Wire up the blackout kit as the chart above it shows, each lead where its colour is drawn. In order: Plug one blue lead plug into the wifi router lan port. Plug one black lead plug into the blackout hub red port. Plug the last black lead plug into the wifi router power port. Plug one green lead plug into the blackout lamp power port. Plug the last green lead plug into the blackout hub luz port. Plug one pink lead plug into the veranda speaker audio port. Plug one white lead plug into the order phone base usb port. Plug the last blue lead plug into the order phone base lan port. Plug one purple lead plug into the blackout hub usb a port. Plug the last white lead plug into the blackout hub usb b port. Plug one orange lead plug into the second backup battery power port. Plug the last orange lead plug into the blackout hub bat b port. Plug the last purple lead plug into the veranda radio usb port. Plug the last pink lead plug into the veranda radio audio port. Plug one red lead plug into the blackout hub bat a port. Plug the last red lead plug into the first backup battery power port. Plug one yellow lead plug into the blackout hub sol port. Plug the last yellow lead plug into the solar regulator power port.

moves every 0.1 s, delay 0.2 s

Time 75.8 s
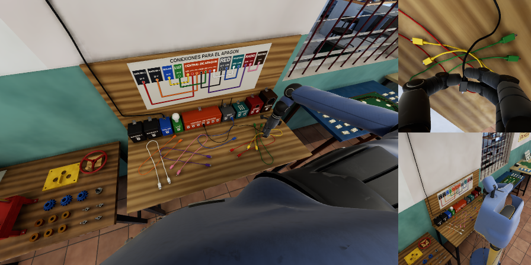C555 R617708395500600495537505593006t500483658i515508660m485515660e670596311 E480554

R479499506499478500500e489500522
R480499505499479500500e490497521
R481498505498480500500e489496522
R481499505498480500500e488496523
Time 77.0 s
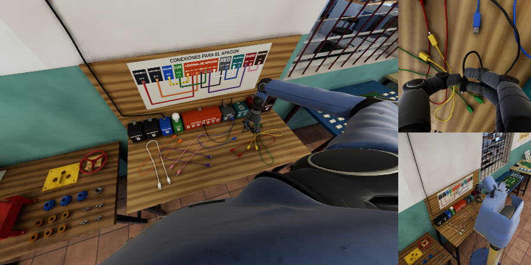C555 R593709404509599491449513585006t500483658i515508660m485515660e655593338 E480554

R469499509498468498500e476496529
R463500510499462497500e471497532
R459500512499457496500e469500531
R459500512499457496500e470505526
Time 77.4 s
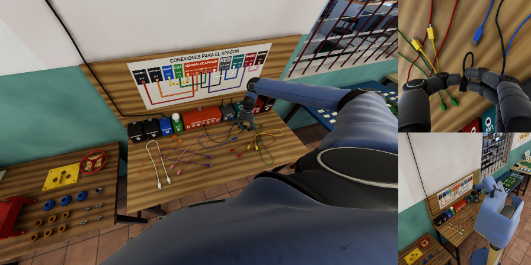C555 R581709408515599494417516554006t500483658i515508660m485515660e645591351 E480554

R461504516500458495500e468509524
R464510523502460493500e467511523
R473514525503468493500e468506522
R484515523503479493500e473496521
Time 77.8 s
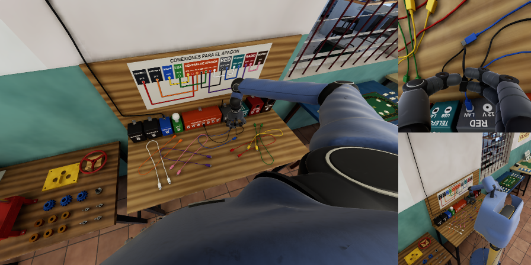C555 R563712417523597507404524488006t500483658i515508660m485515660e631594362 E480554

R494510515503490495500e483493514
R497503505e494497505
hold
Rt500508496i500493496m500493496
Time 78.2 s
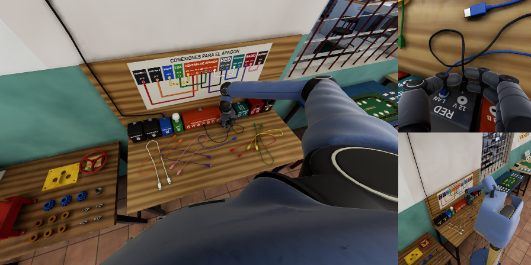C555 R559717424528595514410531469006t500483658i515508660m485515660e623592368 E480554

hold
hold
hold
hold
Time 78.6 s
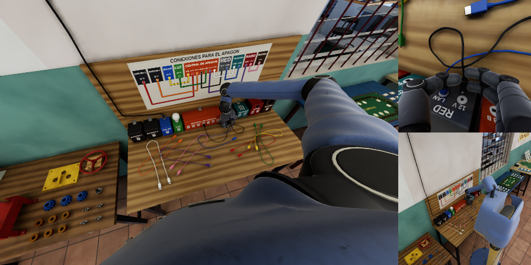C555 R559717424528595515410531470007t500482658i515508661m485515660e623592368 E480554

hold
R498498502502499501500e502497500
R497498506503498502500e504494500
R497498507e501493502
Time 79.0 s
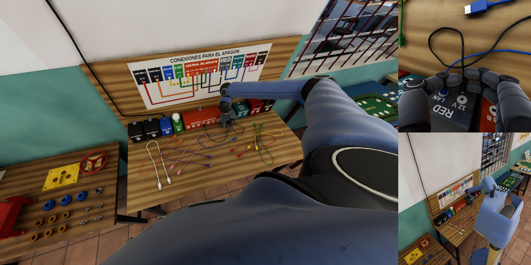C555 R559717424527595516410531470007t500482658i515508661m485515660e624591368 E480554

R497497505501499501500e498493503
R498498504e497496503
R498498504
R498498504
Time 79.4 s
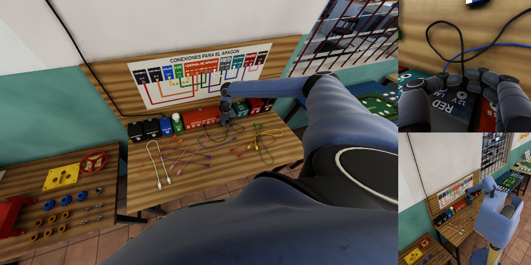C555 R558717428526595518410530469007t500482658i515508660m485515660e623588369 E480554

R498498504
R498498503
R497498504t500509496i500492496m500491496
R497498505t500510495i500491495m500490495
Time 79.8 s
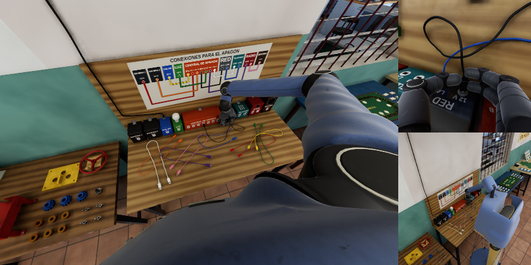C555 R557717430526595518410530469007t500482658i515508660m485515661e622588370 E480554

R497498506t500511495i500490495
R497498507t500511494
R496498508
R497498506
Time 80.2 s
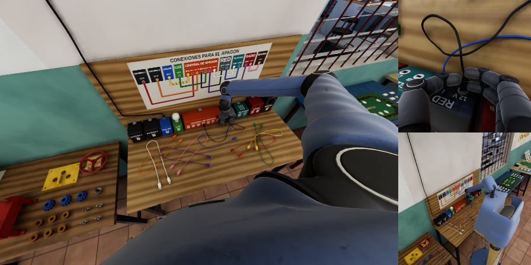C555 R557717431525595518410530469006t500483658i515508660m485515661e621588371 E480554

hold
hold
R498496501
R499496498
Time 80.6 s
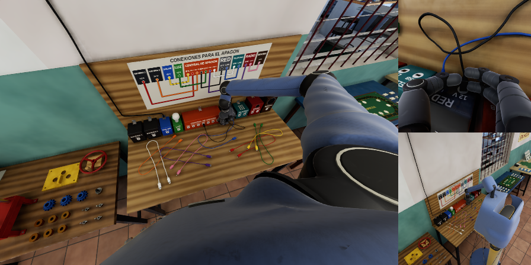C555 R556717432525595518410530469006t500483658i515508661m485515660e621589371 E480554

R499497498
R499497498
hold
hold
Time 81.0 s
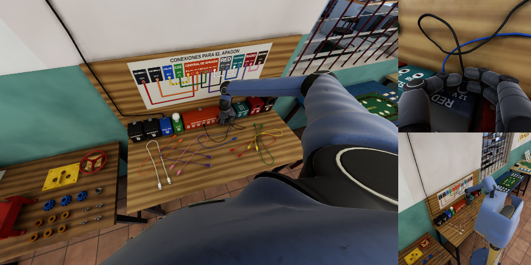C555 R557717431525595518410530469006t500483658i515508661m485515660e622588370 E480554

Rt500510495i500492495m500491496
Rt500503498i500501498m500498498
Rt500496501i500510499m500505499
Rt500493501i500510498m500507499
Rt500493501i500513499m500507499
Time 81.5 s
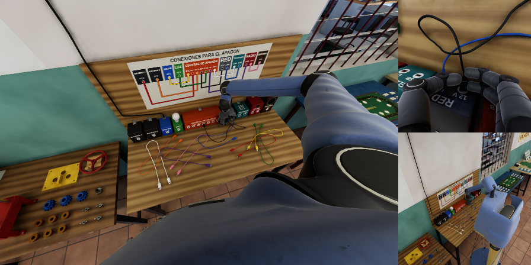C555 R557717431525595518410530469010t500481658i515512660m485517660e621588370 E480554

Rt500496500i500508501
Rm500502500
Rt500500499
Rt500501500
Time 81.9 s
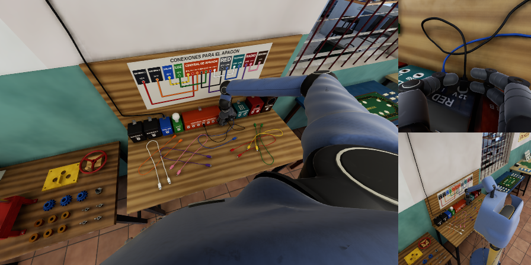C555 R557717431525595518410530469025t500475659i515523660m485523659e622588370 E480554

hold
R499492496
R498482491499501501500e506490499
R505474485497503505500e518478494
R517473480493506511500e536473482
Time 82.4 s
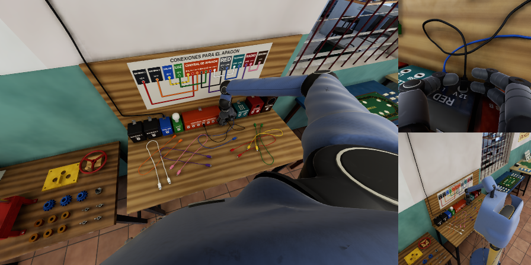C555 R556712428524596517409528469025t500476659i515523660m485523660e623587370 E480554

R535479483492509513500e545479472
R550488491494512510500
R559495498495514508500
R562498501496515507500
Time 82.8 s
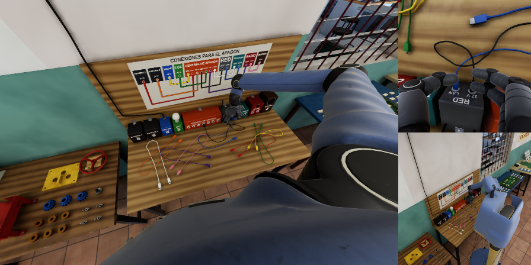C555 R569706423512599507403513479025t500476659i515523660m485523660e639577360 E480554

R561499502498515506500
R561499501499515506500
R558505500500514505500e524493474
R553515501501513503500e517495480
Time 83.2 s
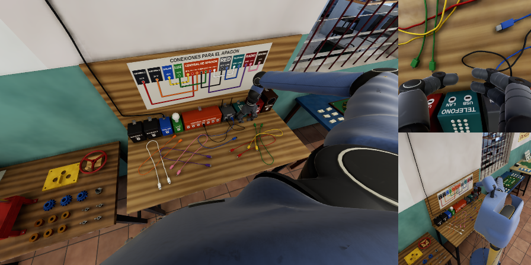C555 R599706424502600501400502504025t500476659i515523660m485523660e654574346 E480554

R541522500502510502500e511504485
R527522499503507500500e506509490
R515515499
R505505500502501500500
